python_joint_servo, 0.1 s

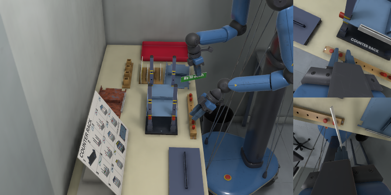R joints -26 -11 110 6 -111 12, 284 -93 169, -23 0 -97, 26 -96 -6, 1. L joints -25 -28 99 -32 -40 51, 358 171 90, 64 8 -76, 12 -99 0, 25. Torso joints 832. Base. Camera 717 1419 1246, -7 -77 -63, -100 10 0
right.servo_j([-0.447, -0.198, 1.926, 0.109, -1.939, 0.202])
right.gripper.move(0.001)
left.servo_j([-0.433, -0.496, 1.735, -0.558, -0.695, 0.893])
left.gripper.move(0.025)
torso.move(0.832)
base.move(0.000, 0.000, 0.000)

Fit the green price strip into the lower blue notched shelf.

right.servo_j([-0.526, -0.168, 1.900, 0.088, -1.940, 0.119])
right.gripper.move(0.000)
left.servo_j([-0.431, -0.495, 1.735, -0.557, -0.694, 0.892])
